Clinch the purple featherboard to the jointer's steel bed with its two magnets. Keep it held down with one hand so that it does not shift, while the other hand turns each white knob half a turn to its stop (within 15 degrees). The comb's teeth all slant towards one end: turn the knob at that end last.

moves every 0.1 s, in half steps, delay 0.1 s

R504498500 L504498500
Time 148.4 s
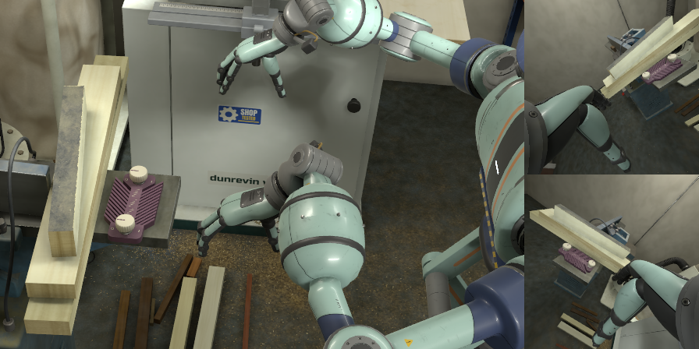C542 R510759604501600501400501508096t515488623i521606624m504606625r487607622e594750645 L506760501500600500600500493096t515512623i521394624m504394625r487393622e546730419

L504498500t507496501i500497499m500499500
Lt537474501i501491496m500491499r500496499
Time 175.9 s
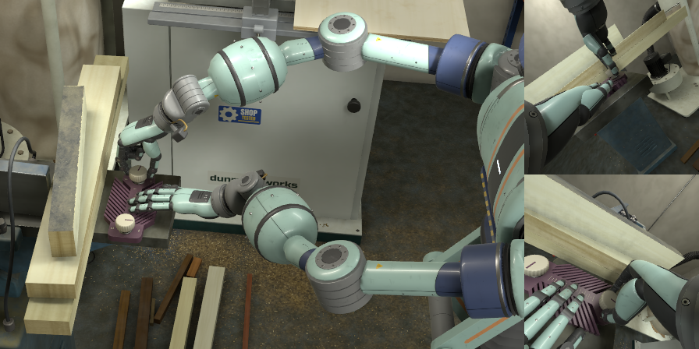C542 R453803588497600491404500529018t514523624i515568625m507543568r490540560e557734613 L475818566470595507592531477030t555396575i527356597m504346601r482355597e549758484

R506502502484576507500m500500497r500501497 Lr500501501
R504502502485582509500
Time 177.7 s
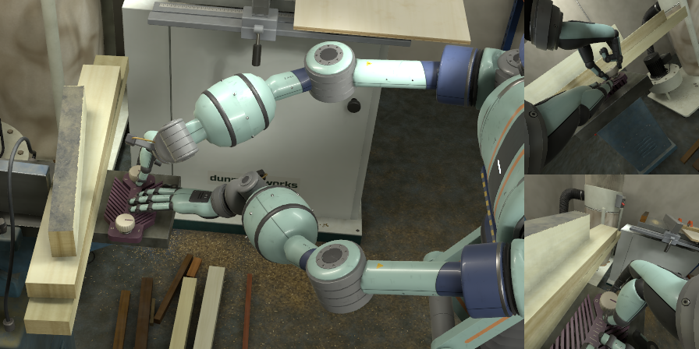C542 R454803588462593499497500600022t512520624i515569625m507545563r490543556e549737594 L475818566470595507592531477030t555396575i527357597m504346602r482355597e549759484

R502500502500488500500t501500500i500501500 Lm501526521
R502492502500486500500t500497500i500503500 L510522493i500502503r500502502
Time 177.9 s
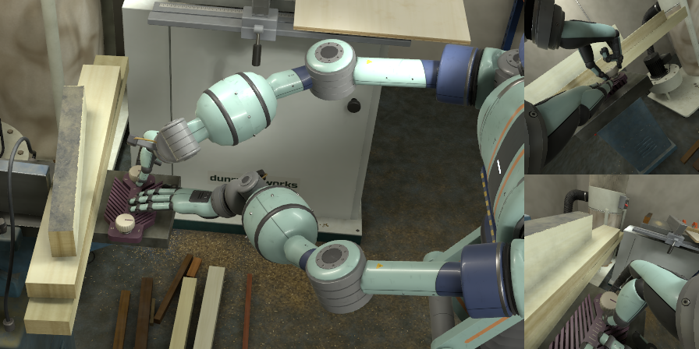C542 R454803588462593498492499600023t512520624i515570625m507545563r490543556e550737596 L475818566470595508592531477030t555396575i527357597m504346602r482355597e549759483

R502478502500484500500t502493500i500508500m500499504r500498504 L510512493
R504462502500482498500t503488500i500511500m500499506r500497506 L510500495i500502502m501525520r500502502
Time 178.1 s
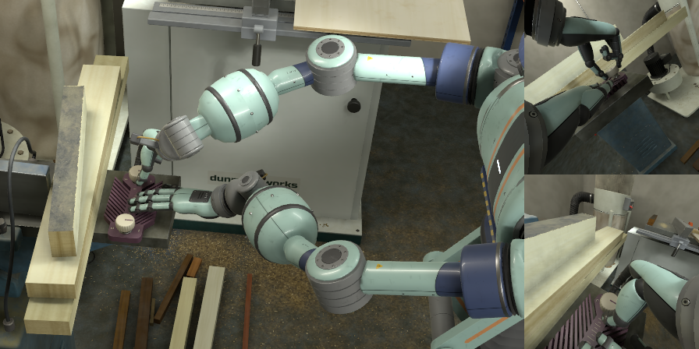C542 R454800588463593496487499599027t512517624i515573625m507545564r490543556e551735599 L475818566471595507592530477029t555396575i527357598m505347603r482356598e548758483

R508442505500480496500t502489500i500513500m500500506r500497507 L512482495i500501500m500525519
R515428511500478496500t501490500i500512500m500500506r500499506 L518468493i500501500r500499499
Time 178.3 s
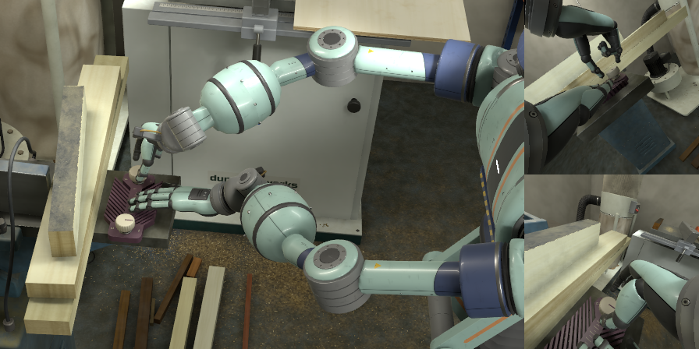C542 R454795589464593493479499598038t515509624i515581626m507544568r490540561e552732603 L475815566473596507593528477026t555396575i527359600m505352608r482357599e547757482

R525418516502474494500t501490500i500511500m500499505r500500504e514470537 L533460490i500498498m500522515
R533418522501472492500t501490501i500511500e517472543 L551460489i500498498m500517510
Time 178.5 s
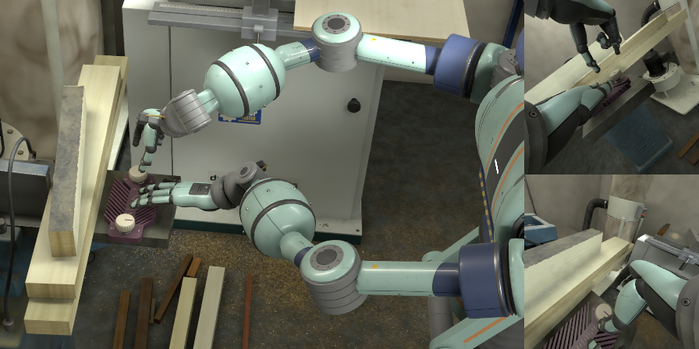C542 R456786590467594490470499595048t515503624i515589626m507544572r490540565e555727610 L478811565474596506594526477019t555396575i527358599m505366618r482356598e546755479

R540424527501474492500t500489500i500511500m500500502r500500501 L563462486m500507504e488492471
R542440527504478494500t500490499i500510499r500500501 L567472486m500485491e492494472
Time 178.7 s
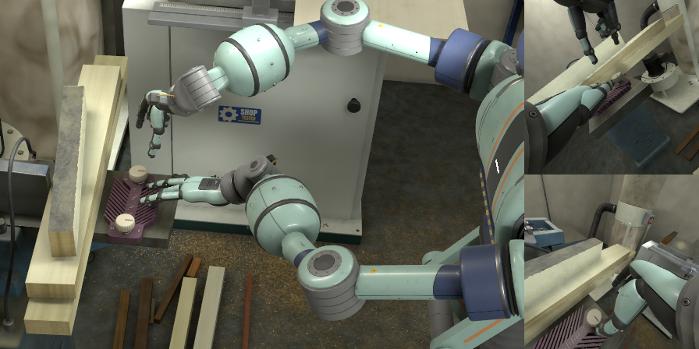C542 R460779593471595488461500592059t515496625i515596626m507543573r490540565e559723617 L485808563476597506594525477016t555396575i527357597m505374623r482356598e544755475

R534448524502482496500t500492498i500509498 L561474488m500478486e495492480
R525472516502488494500 L549486489m499481486e499502486
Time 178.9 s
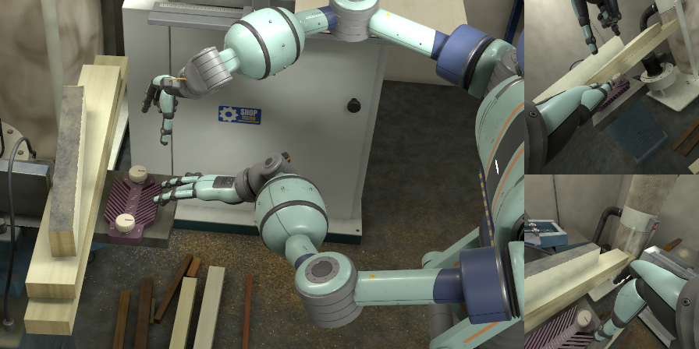C542 R464773596473595487454499589067t515491624i515602625m507544574r490540566e562719623 L491805562476597506594525477023t555396575i527357597m505359615r482356598e544754471

R515486509502494496500 L526494492m499490491
Lm500494494
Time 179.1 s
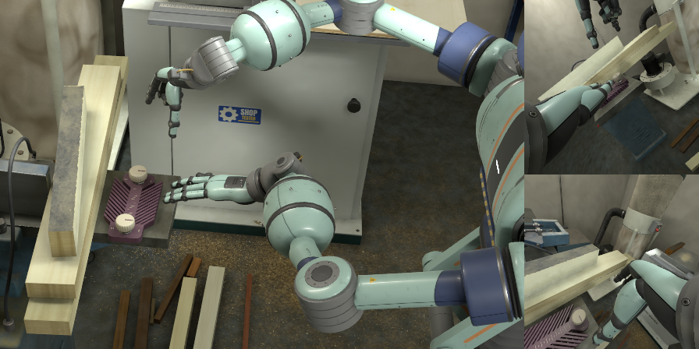C542 R465771597475596487452500588071t515488623i515605624m507544574r490540566e564718624 L494804561476597506594525477027t555396575i527357597m504351607r482356598e543754470

Rt500499500 Lm500495494
L504498500
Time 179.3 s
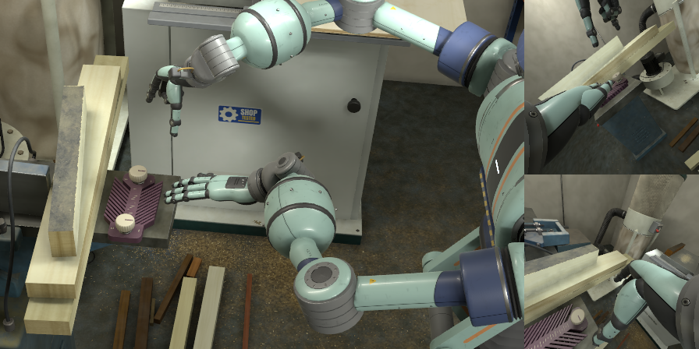C542 R465771597475596487452500588071t515488623i515605624m507544574r490540566e564718624 L494804561477597506594524477029t555396575i527357597m504348604r482356598e543754470

hold
hold
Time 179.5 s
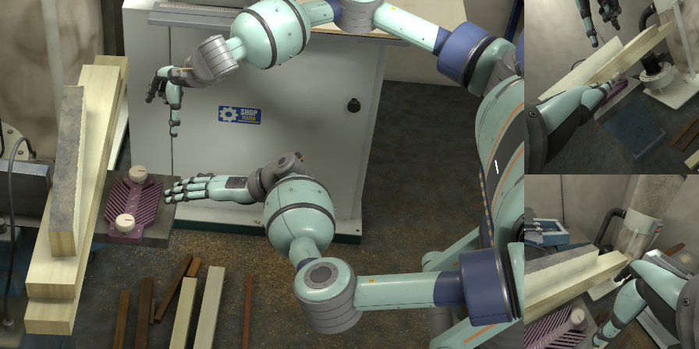C542 R465771597475596487452500588072t515487623i515605624m507544574r490540566e564718624 L494804561477597506594524477030t555396575i527357597m504347602r482356598e543754470

R506498498
R508496497 L504498500
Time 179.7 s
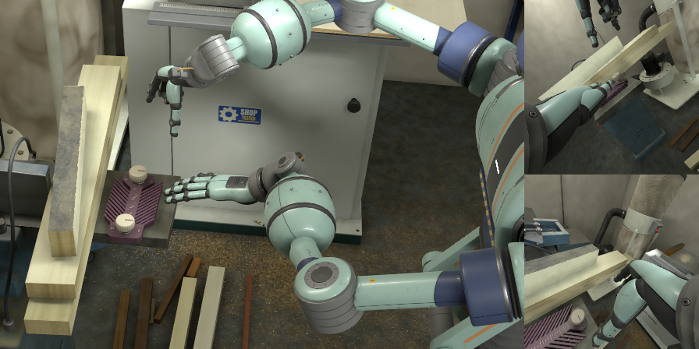C542 R465771597475596487452500588072t515487623i515605624m507544574r490540566e564718624 L494804561477597506594524477030t555396575i527357597m504346602r482356598e543754470

R508496499
hold
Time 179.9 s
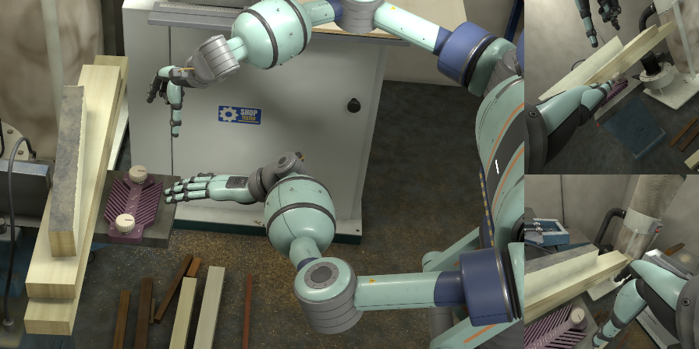C542 R466771596475596487452500588072t515487623i515605624m507544574r490540566e564718624 L494804561477597506594524477030t555396575i527357597m504346602r482356598e543754470

hold
hold
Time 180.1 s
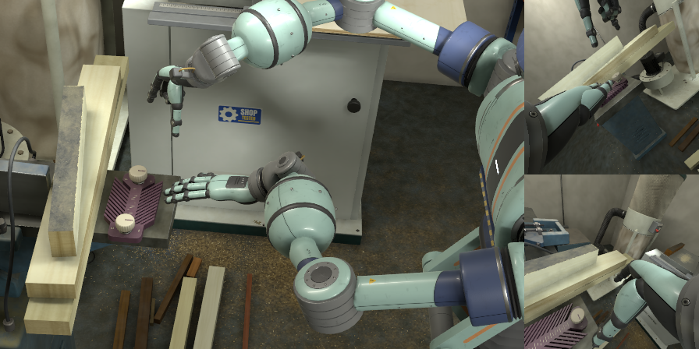C542 R466771596475596487452500588072t515487623i515605624m507544574r490540566e564718624 L494804561477597506594524477030t555396575i527357597m504346602r482356598e543754470

hold
hold
